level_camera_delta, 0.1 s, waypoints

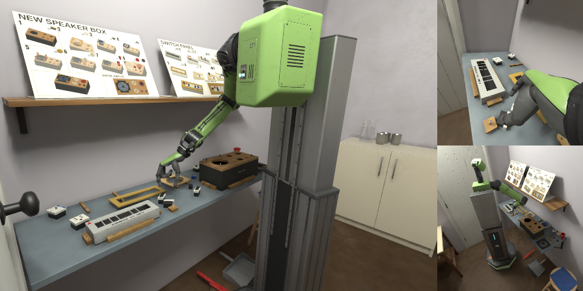R -206 401 885, 1 94 -35, -100 0 -2, 31, tips 15 15 125, 15 79 125, 6 44 75, -10 41 66. Base. Camera 1271, 1 25 97, 100 -3 0

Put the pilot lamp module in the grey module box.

R500502500501500501500t500500500i500499500m501500500r500500500 B500500500
